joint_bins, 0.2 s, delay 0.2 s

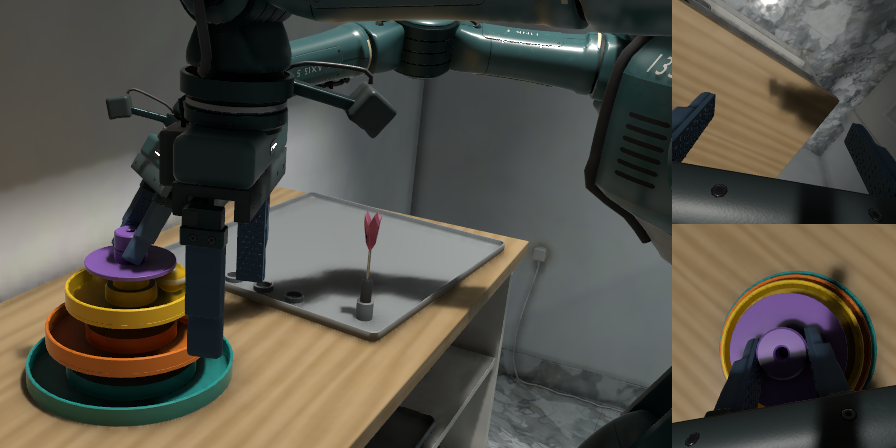R joints 94 5 -105 55 -86 52 15, 656 34 162, 40 29 -87, 59 -81 1, 35. L joints -35 125 34 94 118 -83 22, 454 380 275, 0 0 -100, 0 100 0, 110. Torso joints 352. Base. Camera 332 883 511, 10 -94 -33, -99 -13 7

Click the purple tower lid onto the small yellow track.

125 127 128 125 128 127 126 117 127 129 128 127 128 128 127 255 128 128 128 128
